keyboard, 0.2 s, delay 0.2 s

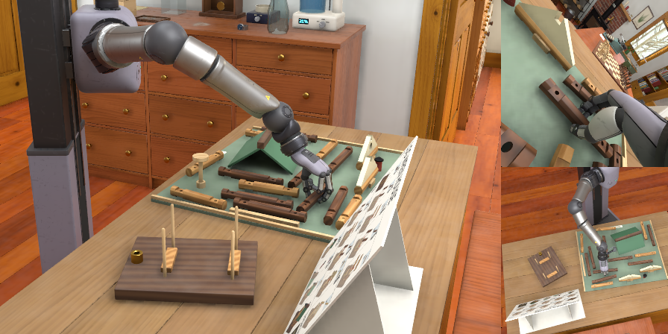R 160 622 1338, -1 100 0, 88 0 -48, 17, tips 13 25 105, 20 54 106, 5 54 106, -8 34 56. Base. Camera 643, 1 38 92, 100 -2 0

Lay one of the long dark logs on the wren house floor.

> r12 x16 index 0 -2 -1 middle 0 -2 0 ring 0 0 -1
